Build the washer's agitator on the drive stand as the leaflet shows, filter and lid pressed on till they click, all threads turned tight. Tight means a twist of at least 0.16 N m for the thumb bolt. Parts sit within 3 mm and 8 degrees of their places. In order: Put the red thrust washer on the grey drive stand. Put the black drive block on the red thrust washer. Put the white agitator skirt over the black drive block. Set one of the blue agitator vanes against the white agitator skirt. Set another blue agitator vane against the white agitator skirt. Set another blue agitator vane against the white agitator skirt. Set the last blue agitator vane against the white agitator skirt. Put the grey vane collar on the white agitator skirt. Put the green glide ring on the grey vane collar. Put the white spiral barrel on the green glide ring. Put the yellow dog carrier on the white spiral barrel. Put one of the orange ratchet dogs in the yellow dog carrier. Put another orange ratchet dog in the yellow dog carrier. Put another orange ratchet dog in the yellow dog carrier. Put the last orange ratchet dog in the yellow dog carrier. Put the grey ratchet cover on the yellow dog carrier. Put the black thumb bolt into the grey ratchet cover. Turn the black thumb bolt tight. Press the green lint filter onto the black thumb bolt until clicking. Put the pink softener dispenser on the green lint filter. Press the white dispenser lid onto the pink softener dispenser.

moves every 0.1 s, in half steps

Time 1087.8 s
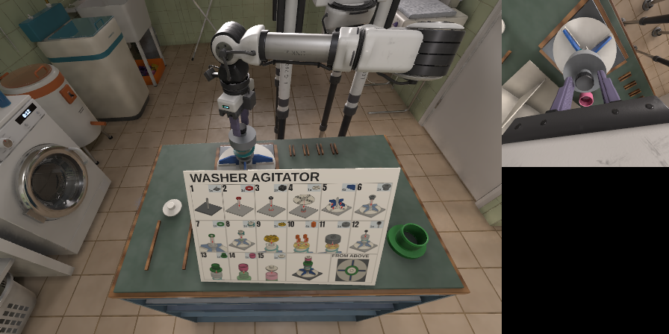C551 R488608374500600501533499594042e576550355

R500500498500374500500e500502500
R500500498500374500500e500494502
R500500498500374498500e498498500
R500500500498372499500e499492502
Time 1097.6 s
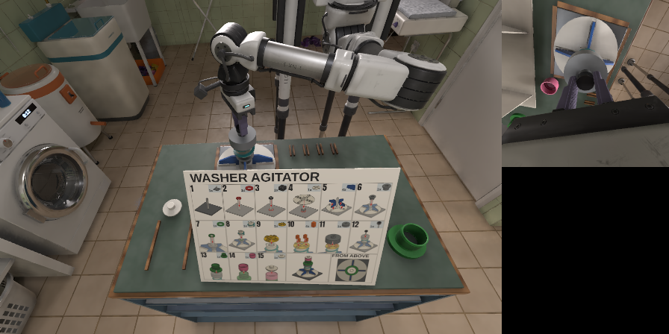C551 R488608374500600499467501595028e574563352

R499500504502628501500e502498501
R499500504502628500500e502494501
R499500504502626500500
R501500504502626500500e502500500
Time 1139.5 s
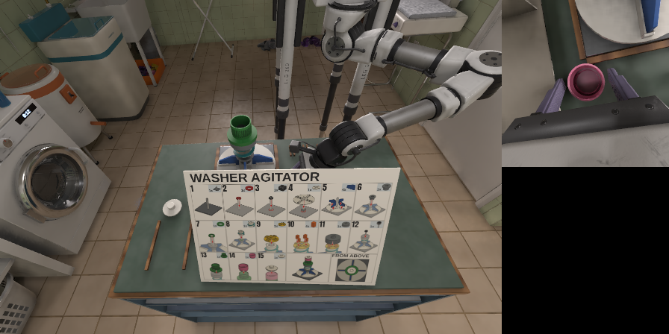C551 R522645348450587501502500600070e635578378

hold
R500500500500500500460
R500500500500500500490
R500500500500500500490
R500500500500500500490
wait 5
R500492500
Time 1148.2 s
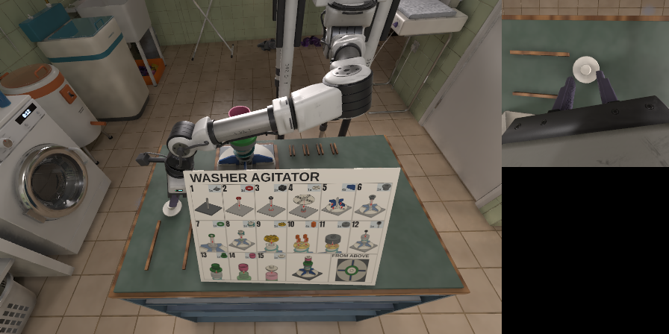C551 R435639338460591490476499597038e547567354

R491514498
R485528497
R480536495
R480538495498500500500
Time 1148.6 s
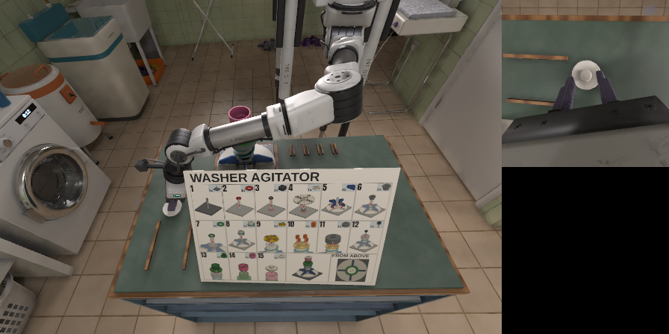C551 R431645338460591491476499597038e543571354

R485532496
R491522498
R496512499
hold
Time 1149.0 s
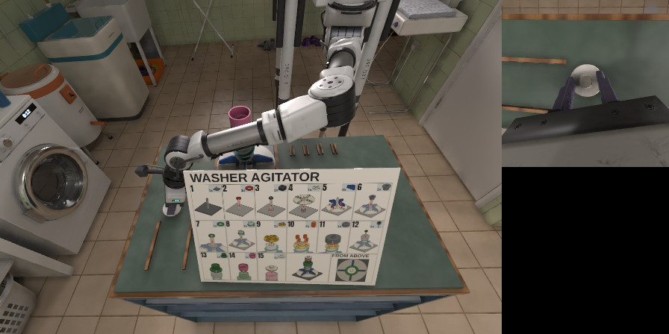C551 R430649337460591490476500597038e541574355

hold
R500500500500500500462
hold
hold
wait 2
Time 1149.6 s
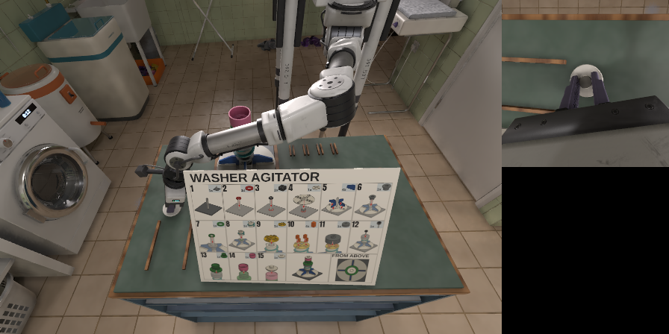C551 R430649337460591490476500597022e541574355

hold
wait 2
R500492500
R502480501
R510460506
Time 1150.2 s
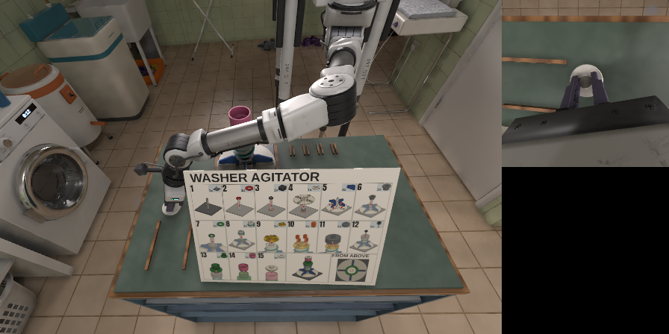C551 R430648337460591490476500597021e541573355

R520442514
R532422521
R542410527500502500500
R546402530
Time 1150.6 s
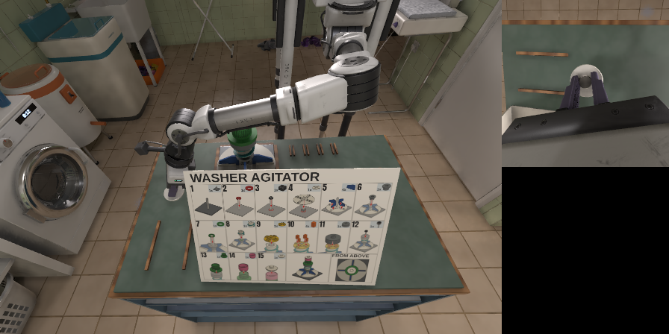C551 R436633341459591490476500597021e548563354

R549400531502504500500
R549400531502504500500
R549402531502506500500
R549404533501506498500e553464506
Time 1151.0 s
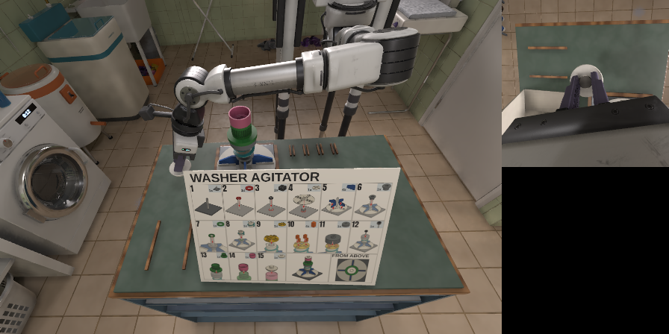C551 R446613347459591491479500598021e560551355

R554406534501506498500e554478503
R557408538500506500500e556492501
R561412541500508500500e558498500
R569420545502510500500e559492504
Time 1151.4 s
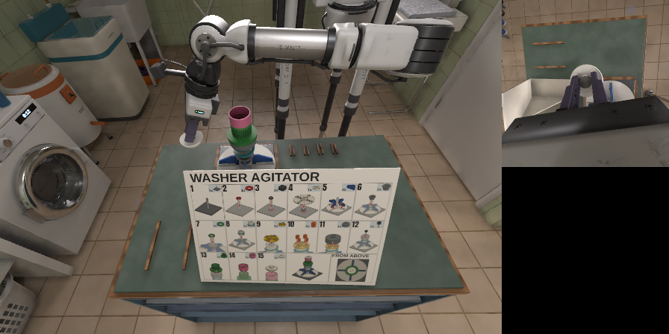C551 R459592356459591493484500599021e571548356

R573430548502512500500
R581448552502514500500
R586466555501514498500
R588492555501516498500
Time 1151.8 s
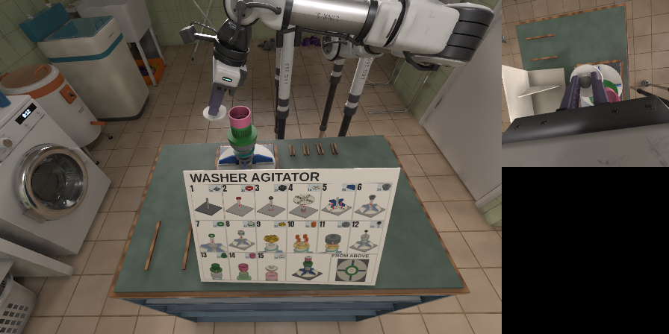C551 R475582366459591497493500600021e586545358

R581512554500516500500
R562520543502512500500
R542518527502508500500
R519512512
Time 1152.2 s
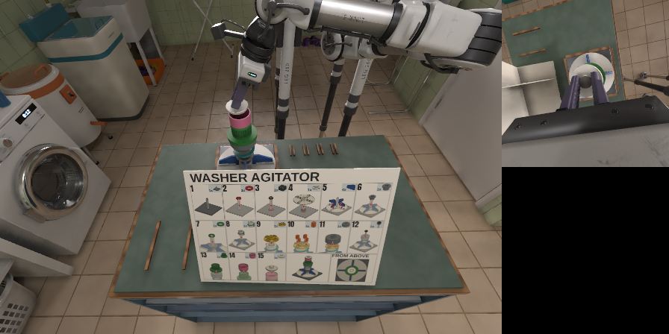C551 R487586374458591501500500600021e598549360

R505504505500502500500
hold
R500500500
hold
R500504498
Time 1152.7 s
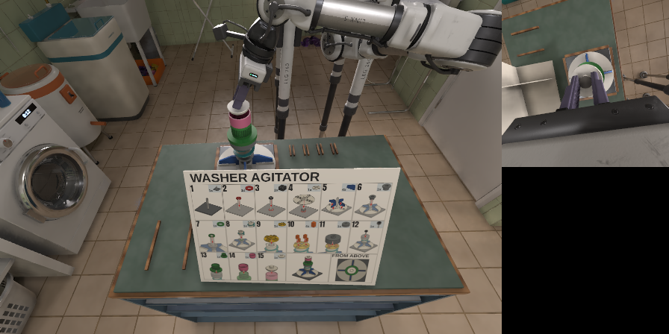C551 R487586374458591501501500600021e599549360

R500506500
R500514500
R500518500
R500516500
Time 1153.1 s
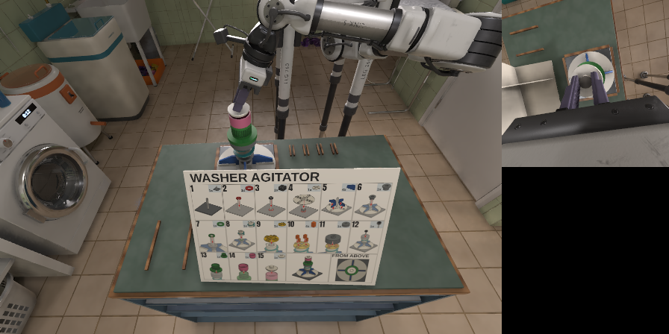C551 R487589374458591501501500600021e599550360

R500510500
R500506500
hold
hold
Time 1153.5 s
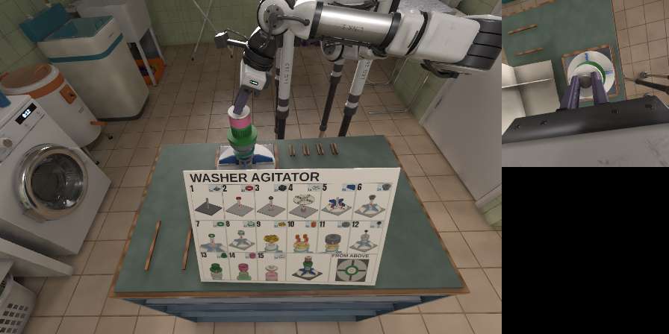C551 R487590374458591501501500600021e599551360

hold
R500502500
R502506500
R502512500
R500518500
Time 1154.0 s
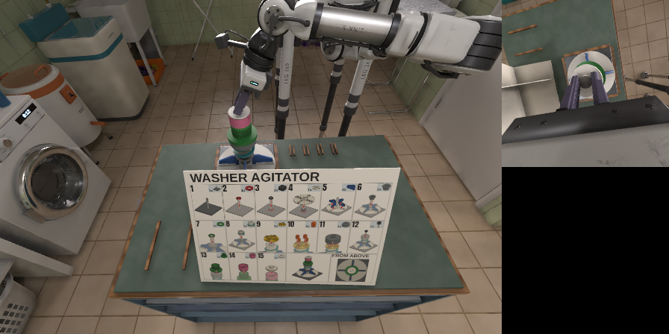C551 R487590374458591500501500600021e600551360

R500522500
R500522500
R500518500
R500510500
R500506500
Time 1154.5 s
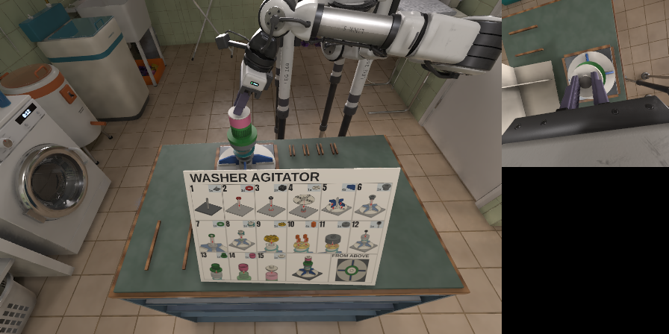C551 R487591374457590500501500600021e600552360

R500502500
R500500500
hold
hold
R502500500500500500512
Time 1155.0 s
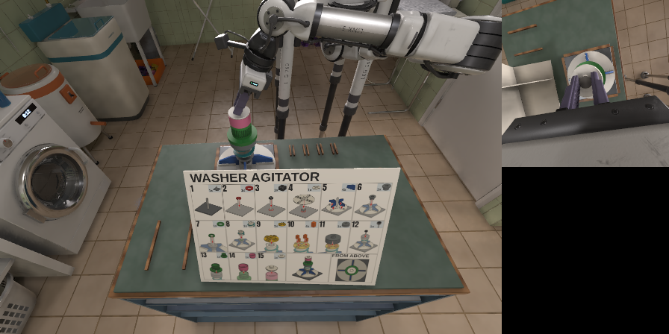C551 R487591374458591501501500600021e600551360

hold
hold
hold
hold
hold
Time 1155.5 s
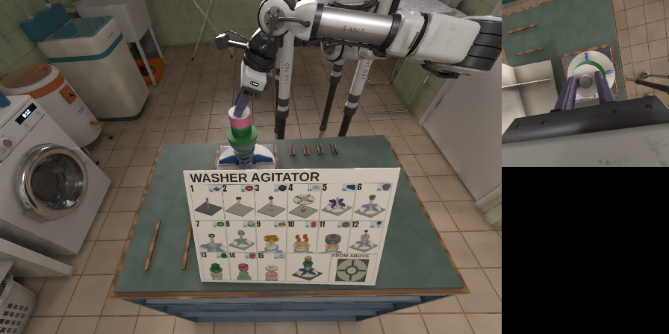C551 R487591374458591501501500600033e600551360

R502496500
R504488501
R510474500
R518458500
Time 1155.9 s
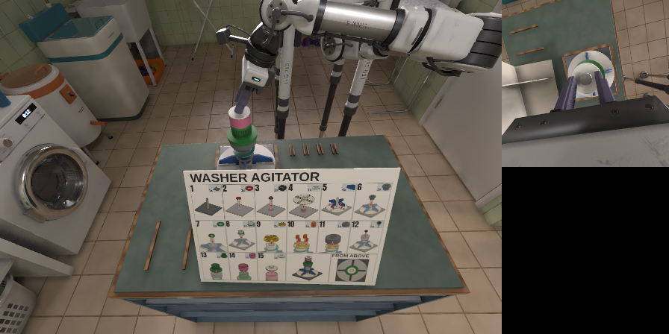C551 R489587374458591501501500600033e601550360

R522444499
R521434501
R518432500
R518434500
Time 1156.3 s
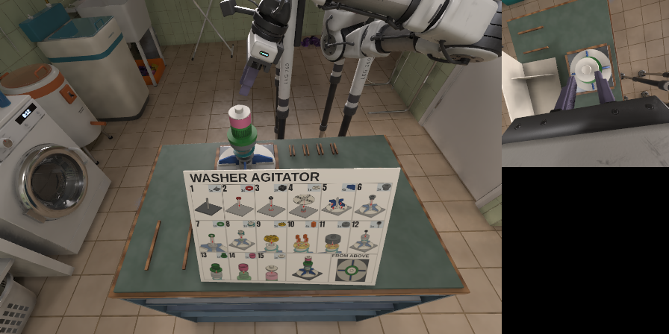C551 R493574374458591500501500600033e603547363

R515444501
R511458502
R506476501
hold
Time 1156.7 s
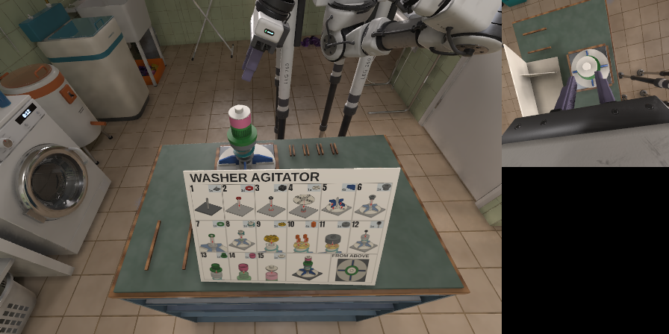C551 R495566374458591500501500600033e604543365

hold
hold
hold
hold
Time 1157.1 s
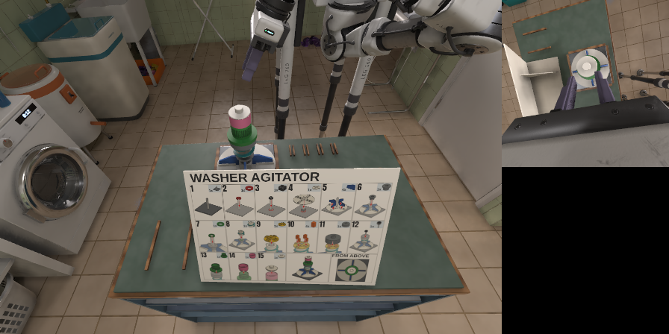C551 R495566374458591500501500600033e604543365

hold
hold
hold
hold
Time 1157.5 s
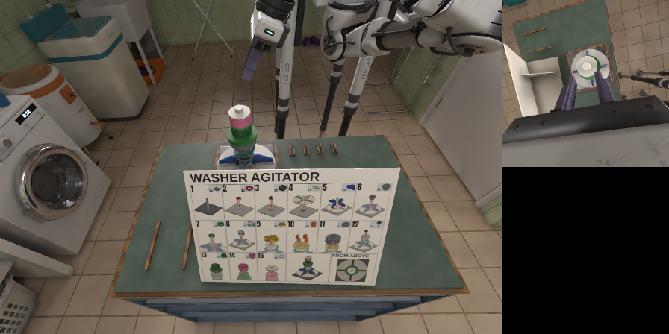C551 R495566374458591500501500600033e604543365

done
